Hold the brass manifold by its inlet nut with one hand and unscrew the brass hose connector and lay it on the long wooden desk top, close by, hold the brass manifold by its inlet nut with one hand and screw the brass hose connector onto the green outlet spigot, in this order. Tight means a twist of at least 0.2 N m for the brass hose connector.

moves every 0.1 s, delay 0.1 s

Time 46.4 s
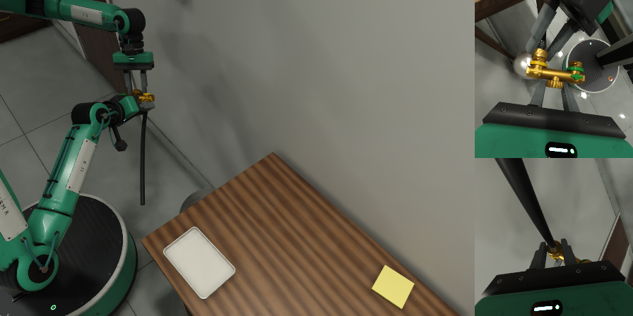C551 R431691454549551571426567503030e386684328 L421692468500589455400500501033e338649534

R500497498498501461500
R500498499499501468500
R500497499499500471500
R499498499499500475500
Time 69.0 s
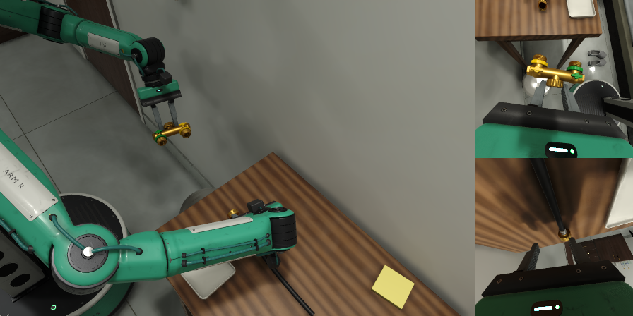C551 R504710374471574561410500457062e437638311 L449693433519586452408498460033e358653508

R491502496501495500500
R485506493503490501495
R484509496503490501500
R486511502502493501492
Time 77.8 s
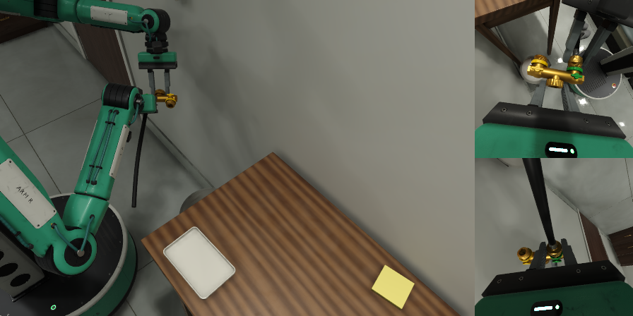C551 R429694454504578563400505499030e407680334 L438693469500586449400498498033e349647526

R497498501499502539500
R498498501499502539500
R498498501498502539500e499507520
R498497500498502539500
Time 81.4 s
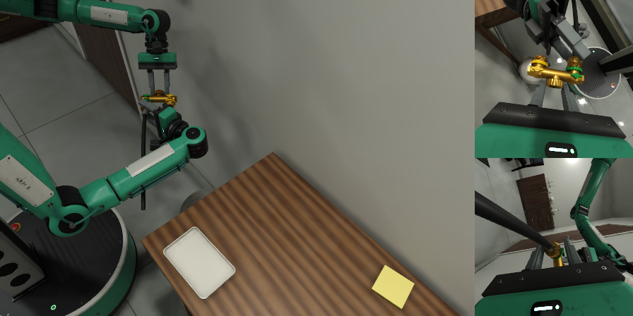C551 R426691454424505565493400500041e393691363 L438693469499586449400498499033e350647526

R502502500502502448500e501497477
R502502500501501447500
R502502500501500447500
R503501499501500448500e488497475
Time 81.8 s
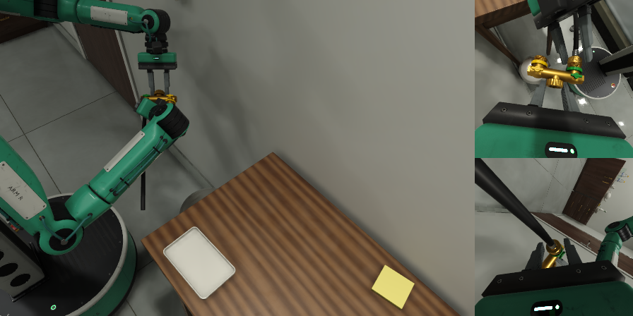C551 R428693454453553570423436498041e392690351 L438693469499586449400498499033e350647526

R503500499501501448500
R503499500501501448500
R503499500502501448500e466499479
R503498500502501448500
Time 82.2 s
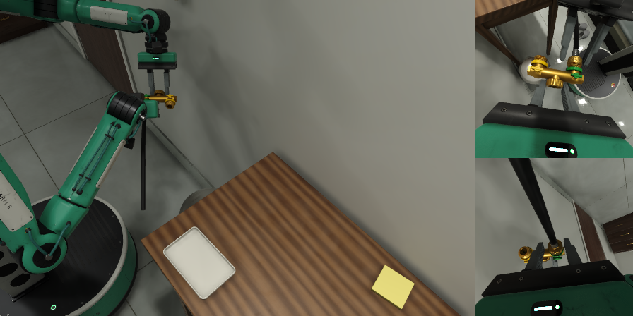C551 R429693454498570571400500497041e385689339 L438693469499586449400498499033e350647526

R502497500501501448500
R502496500501501447500
R501497500502501449500e431497503
R500496500502501453500
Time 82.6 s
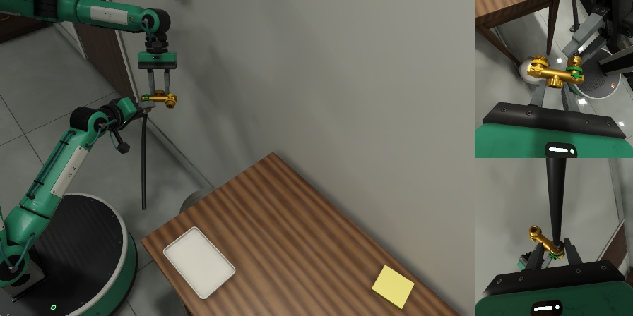C551 R431692454553543573438578499042e364688332 L438693469499586449400498498033e350647526

R498496500501501457500
R497497500501500464500
R497498500501500472475
R498498500501500483500
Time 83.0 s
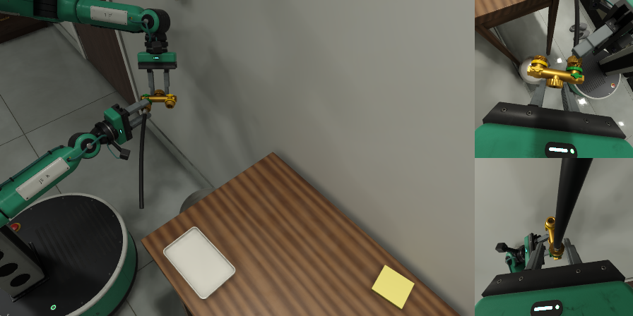C551 R431690454568501573497600501042e332685345 L438693469499586449400498499033e350647526

hold
hold
R499498499501500502500
R500499500500500515500
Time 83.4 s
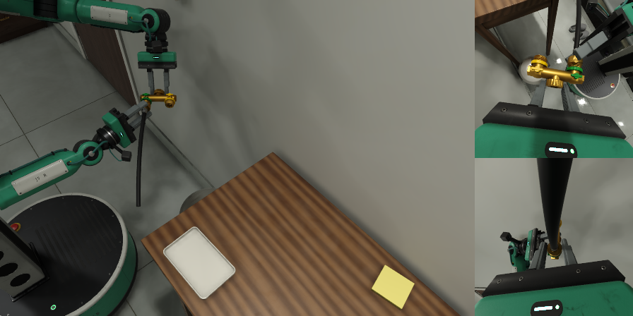C551 R431690454568491573512599501030e324684354 L438693469498585448400497499033e350647526

R501499500500500531500e559510446
R502501499500500540500
R501503500500499547500
R499503501499499551500e580506486
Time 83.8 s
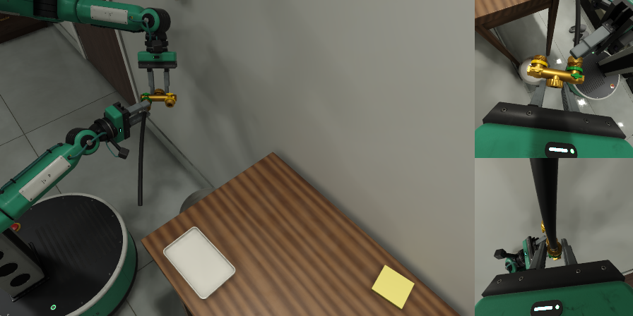C551 R431691454566519572472596501030e344687337 L438693469499585448400497498033e350647526

R497503502499499552500
R496502502499500553500
R496500501499500553500
R496499501500500552500e540502525
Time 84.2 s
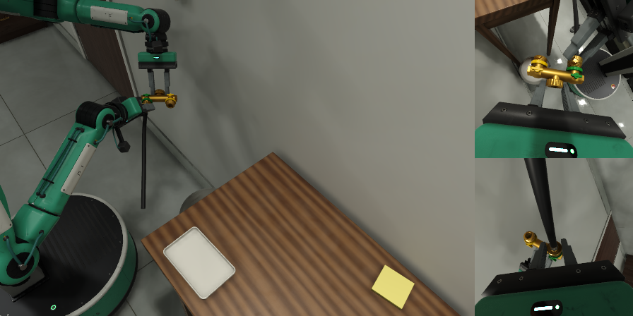C551 R430693454532562572412548498030e375689335 L438693469499585448400498498033e349647526

R496498501500501553500e529503528
R496497501500501553500e523503530
R496496502499501552500e517503530
R496496502499501552500e511504531
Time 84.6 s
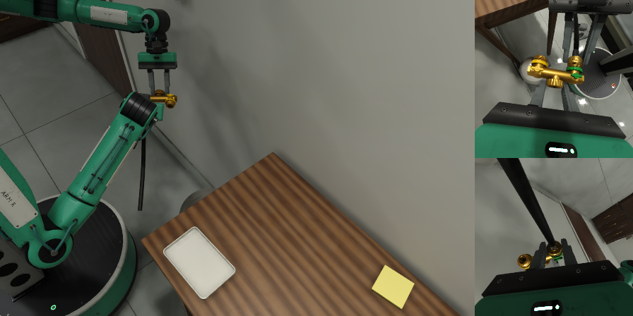C551 R428694454476567571405470496030e390689345 L438693469499586449400498498033e350647526

R496495501498501553500e506504530
R497495501498501553500e501504528
R497495501498501552500e496504527
R498495501498501548500e496503518
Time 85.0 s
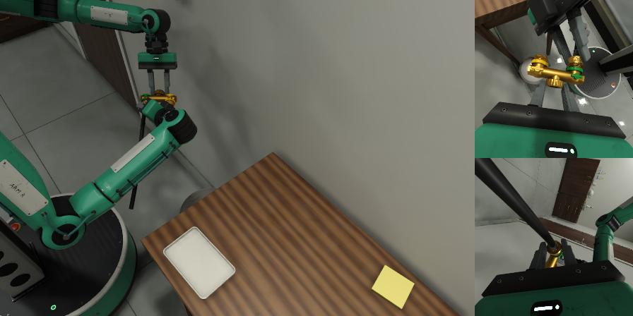C551 R427692454434530569455411497030e392691358 L438693469499586449400498499033e350647526

R498496501498500538500e497502511
R499497501498500525500
R499498501499500512500
hold
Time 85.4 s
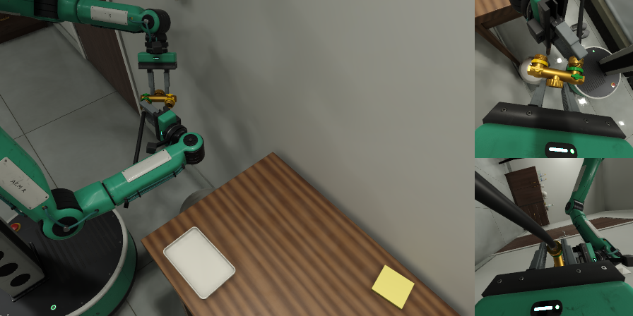C551 R427691454428491569512401499030e390692363 L438693469499586449400498499033e350647526

R499500501499501500500
hold
hold
R499499500499500500511
hold
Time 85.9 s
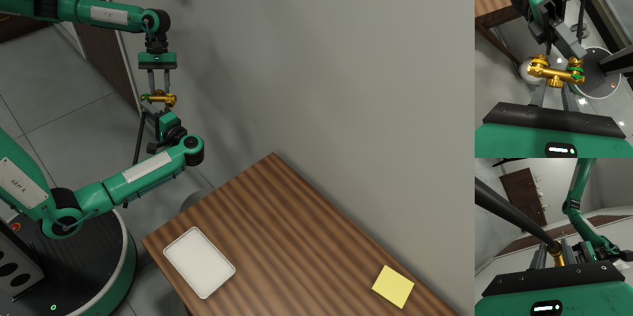C551 R427691454428489569515401499030e390692364 L438693469499586449400498499033e350647526

hold
hold
R498499500
Re494502511
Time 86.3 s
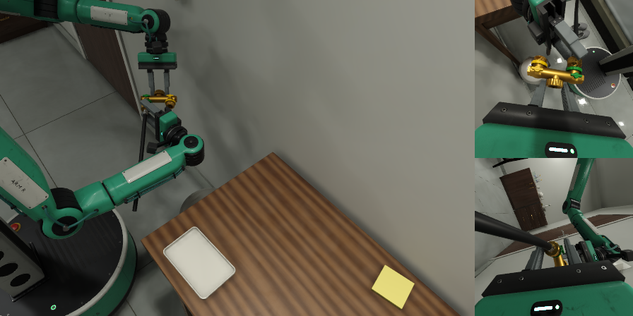C551 R427691454428489569515401500041e390692364 L438693469499586449400498499033e350647526

Re489503519
R499499501501500496500
R499500500501501477500e513496485
R499502499501501458500
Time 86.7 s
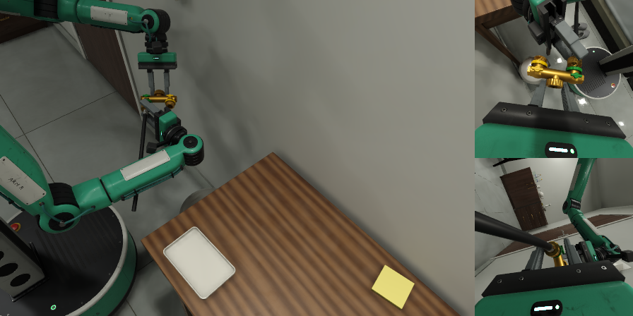C551 R427691454428490569513401499041e387693368 L438693469499586449400498499033e350647526

R500503498501501449500
R501503499501501447500
R502502500501500448500
R502502500501500448500
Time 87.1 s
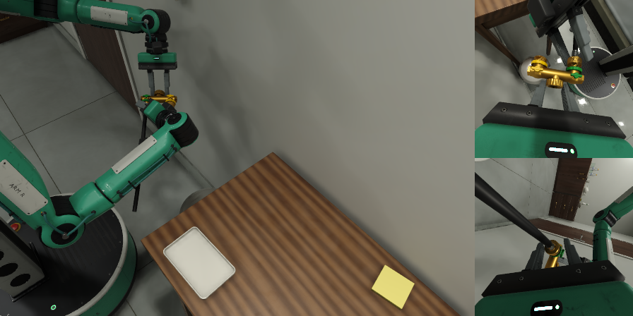C551 R427692454436532570453412498041e392691356 L438693469499586449400498499033e350647526

R503501500501501448500
R503500499501501448500
R503499499501501447500e478498475
R503499500501501448500
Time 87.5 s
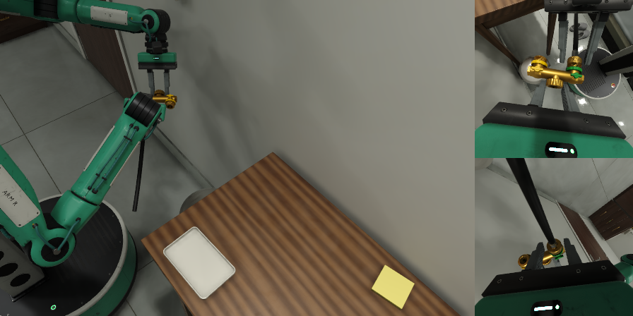C551 R429693454479567571404472497041e389689343 L438693469499586449400498499033e350647526

R503499500502501448500e461499480
R503498500502501448500
R502497499501501447500
R501496500501501447500e431497500
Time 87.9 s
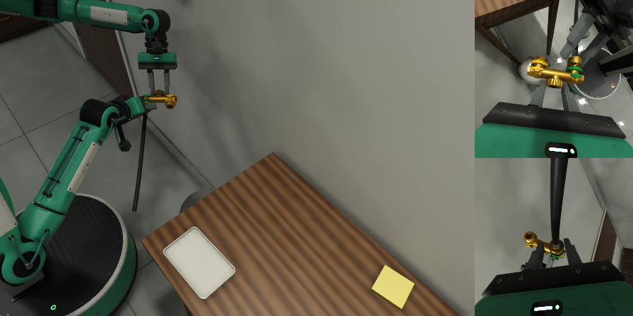C551 R431692454539557573418558498041e373688333 L438693469499586449400498499033e350647526

R500496500502501451500e421497516
R499496500502501455500
R498497500501501461500
R497498500501500468475
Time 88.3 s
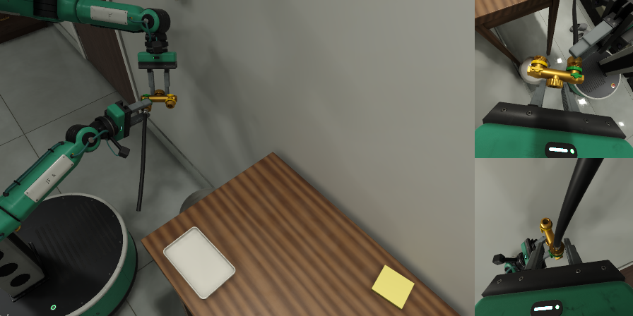C551 R432691454567513573480598501042e341687339 L438693469499586448400498498033e350647526

R497499500501500480500
R498499500500500492500
hold
hold
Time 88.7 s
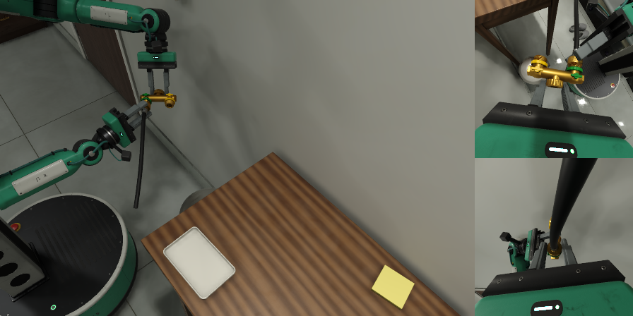C551 R431691454568491573512599501030e324684354 L438693469498585448400497499033e350647526

R500498500501500511500
R501499500500500527500
R501500499500500537500e573510446
R501503499500500545500e580508463
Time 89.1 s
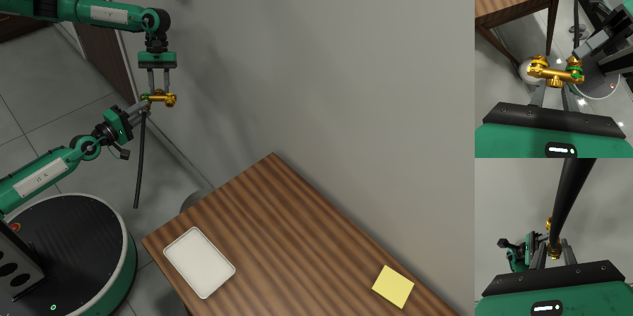C551 R431690455569500573499600501030e334686343 L438693469498585448400497499033e350647525

R500504501500499550500
R498503502499499552500
R497502502499500553500e561504512
R496501502499500552500
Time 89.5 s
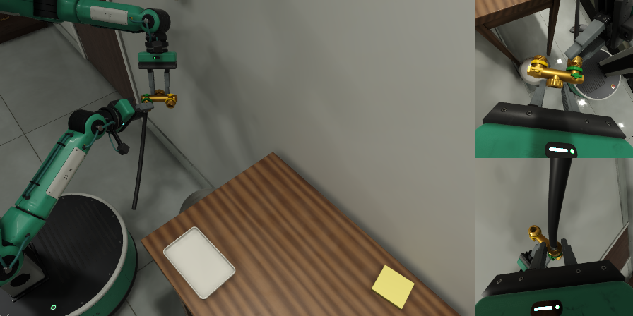C551 R431693454546551572427569499030e368688333 L438693469499585448400498498033e349647526

R496499501500500552500e542503524
R496498501500500552500e532504527
R496497501500501552500e525503529
R496496502499501552500e518503530
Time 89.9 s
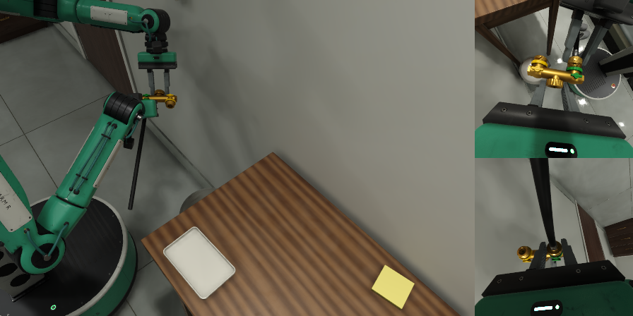C551 R429694454501570571400506496030e387689342 L438693469499586448400498498033e349647526

R496495502499501553500e512504531
R496495502499501553500e507504530
R497495501498501553500e502504529
R497495501498501553500
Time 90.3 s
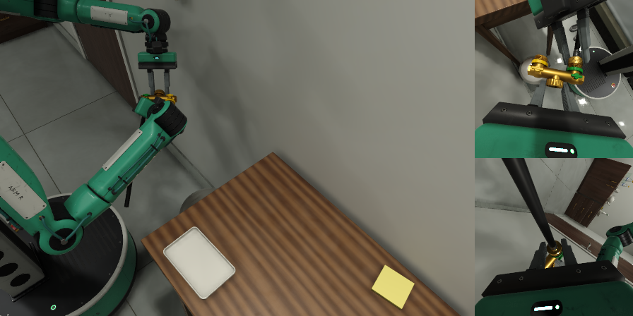C551 R427693454445546569433425496030e392691354 L438693469499586448400498499033e350647526

R497495502498501551500e496503520
R498495502498501541500e497502513
R499496501498500529500
R500498501499500516500
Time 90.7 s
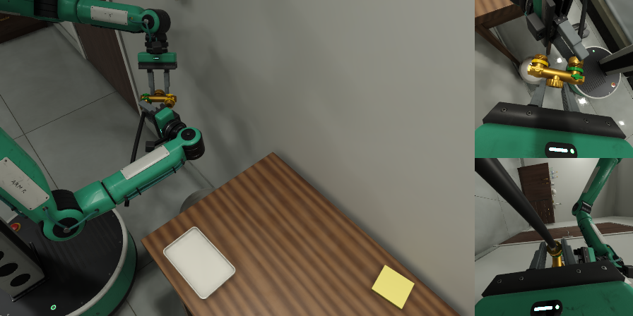C551 R426691454427499569500400498030e391692362 L438693469498586449400498499033e350647526

R499499501
R499499501
R499499501499501500500
hold
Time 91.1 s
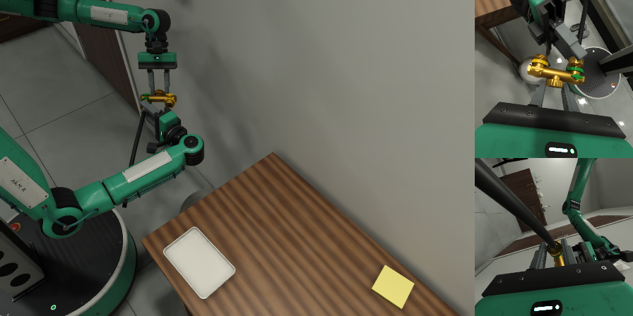C551 R427690454428489568515401499030e390692364 L438693469499586448400498499033e350647526

hold
R499499501499501500511
hold
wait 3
R499499500500500499500
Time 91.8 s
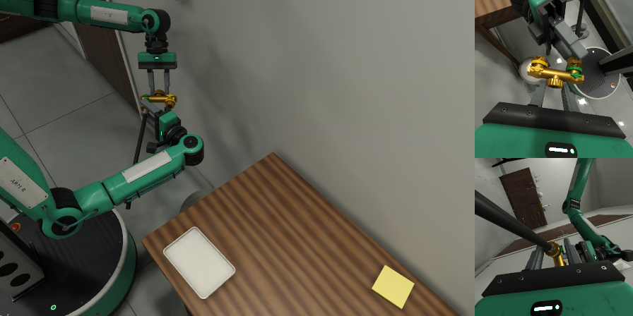C551 R427691455428489569515401500041e390692364 L438693469499586448400498499033e350647526

hold
Re496501509
Re490503517
R498499501e490503519
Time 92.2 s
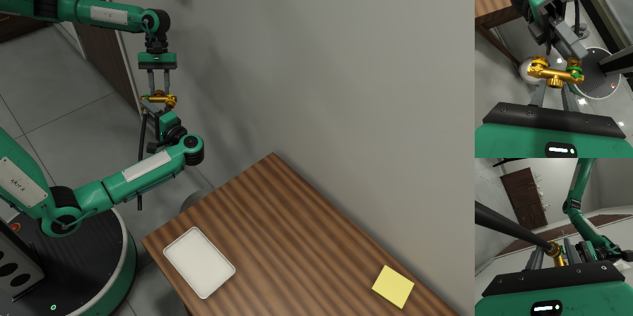C551 R427691454428489569514401500041e389692365 L438693469499586448400498499033e350647526

R498500500500500484500e508498493
R499501499501501462500e521494470
R500502498502501451500
R501503499501500448500
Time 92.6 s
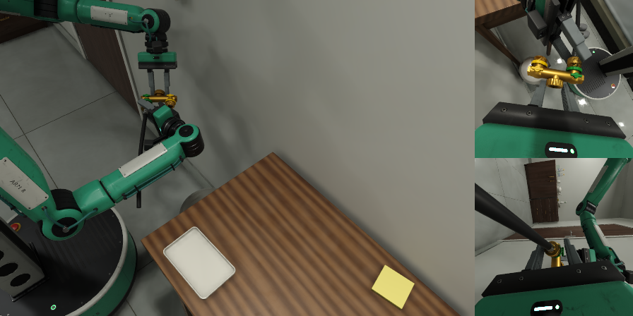C551 R426691455428509569487401499041e390692362 L438693469499585448400498498033e350647526

R502502500501501447500
R502502500501501447500
R502501499501500447500
R503501499501500448500e486497475
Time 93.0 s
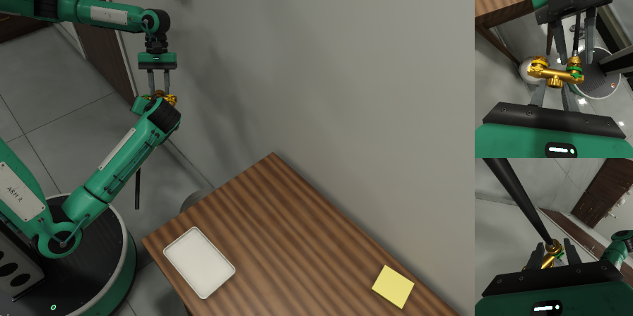C551 R428693455456556570420440498041e392690350 L438693469499586449400498499033e350647526

R503500500502501448500
R503499500502501448500
R503499500501501448500e464500480
R503498500501501448500
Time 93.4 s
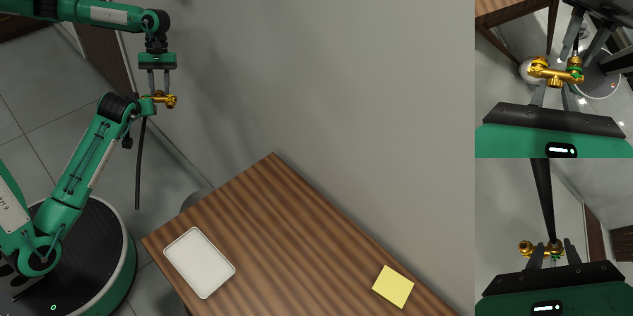C551 R430693454516567572404526497041e384688338 L438693469499586449400498499033e350647526

R503497500502501448500
R502497499502502447500
R500496499502502450500e423498511
R499496500501501453500e419496528
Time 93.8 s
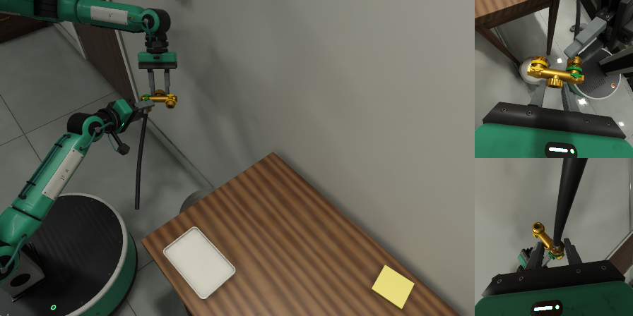C551 R431691454560534573451587500042e361688332 L438693469499586449400498498033e350647526

R499496500501501458500e423494544
R497497501500500466500e436492552
R496499501500500476475
R498498499501500488500
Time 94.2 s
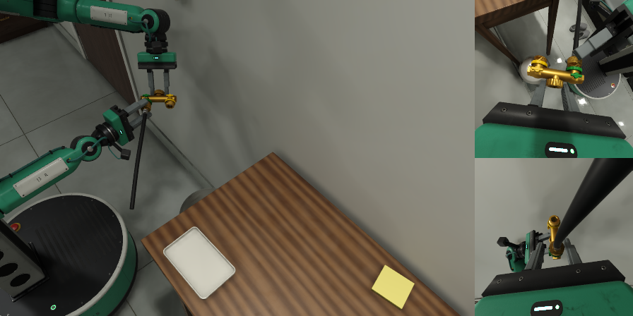C551 R431690455568495573506600501041e329685348 L438693469499586448400498499033e350647526

hold
R500498499
R500498500500500506500
R501499501500500521500
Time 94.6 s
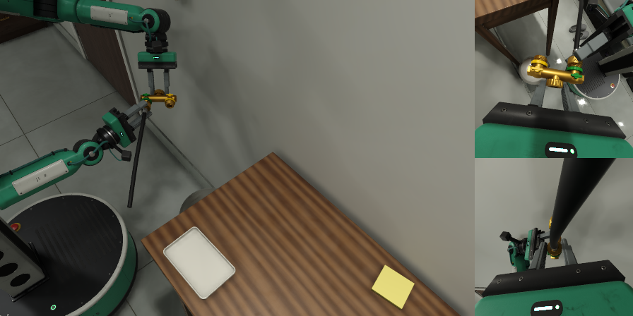C551 R431691454568492573511599501031e324684354 L438693469498585448400497499033e350647525

R501500500500500534500e565510447
R501502499500500542500
R500503500500499548500
R499504501499499551500e577506491
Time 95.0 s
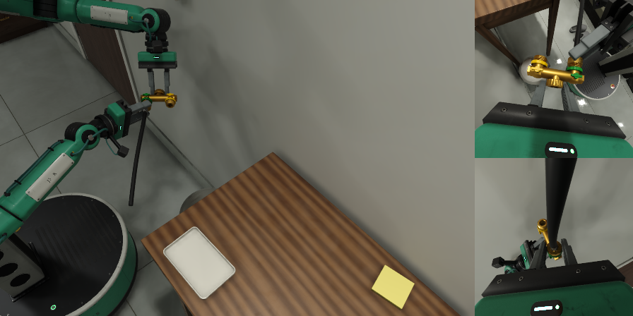C551 R431691454563529573458591501031e347687336 L438693469499585448400497498033e350647525

R497503501499499552500
R496501502499500552500
R496500501499500552500
R496499501499500553500e538502526
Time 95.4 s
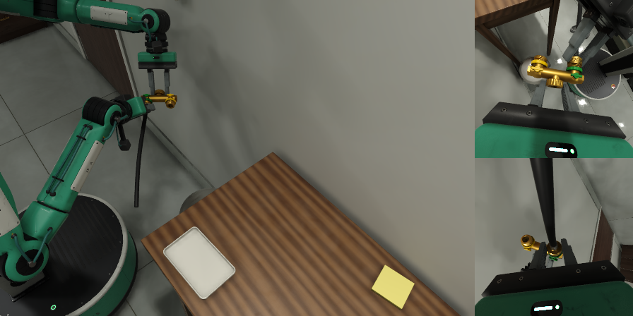C551 R430693455528563572410543498030e377689336 L438693469499585448400498498033e349647526

R496498501499501553500e527503529
R495496501499501553500e520504530
R495496501499501553500e514504530
R496495501499501552500e508504530
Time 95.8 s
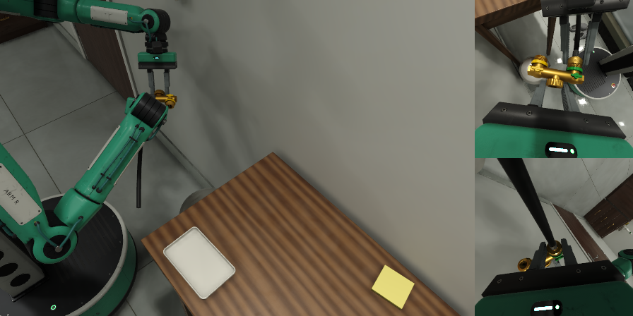C551 R428693455466563570410456496030e390690347 L438693469499586448400498499033e350647526

R496495501499501553500
R496495501498501553500
R497495501498500553500
R498495501498500546500e497502516
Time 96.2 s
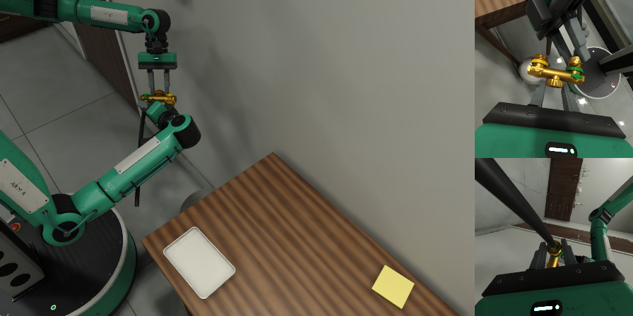C551 R427691455430520569470405497030e392691359 L438693469499586448400498499033e350647526

R499496501498500534500
R499498501498500520500
R499499501499500508500
hold
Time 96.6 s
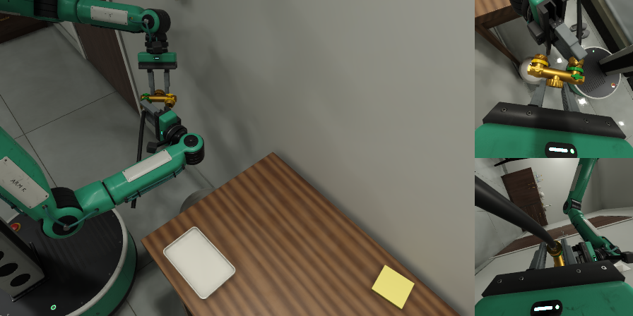C551 R427690455428489568514401499030e390692364 L438693469499586449400498499033e350647526

R499499500499501500500
hold
hold
hold
